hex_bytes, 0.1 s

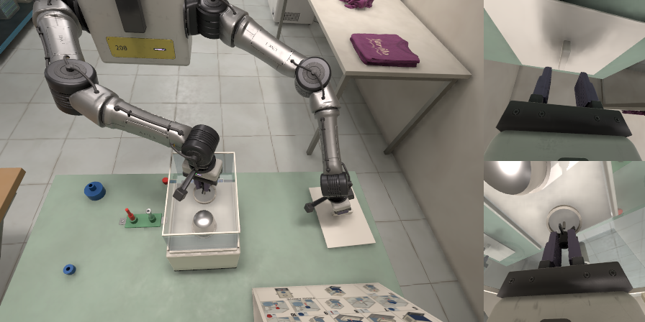R -58 639 374, 0 100 0, -96 0 28, 15. L 410 781 393, 47 88 6, -12 -1 99, 42. Base. Camera 877, 7 81 58, 100 -8 0

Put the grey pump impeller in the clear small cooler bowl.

7FD800808800800800FFF8008008008008008008DE800800800
